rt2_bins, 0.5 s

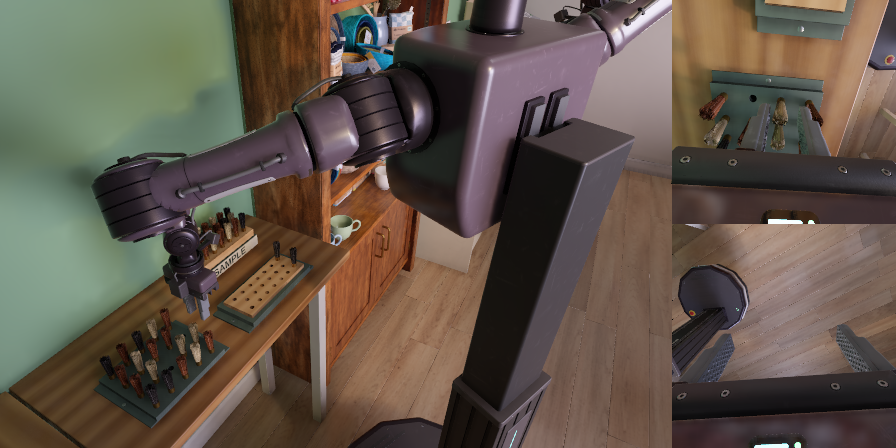R 192 -589 491, 0 0 -100, 0 -100 0, 110. L 408 395 107, 0 0 -100, -92 -39 0, 29. Base. Camera -357 597 839, 65 -51 -56, -61 -79 1

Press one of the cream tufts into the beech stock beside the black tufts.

0 128 128 128 128 128 128 0 124 144 120 128 128 128 188 128 128 128
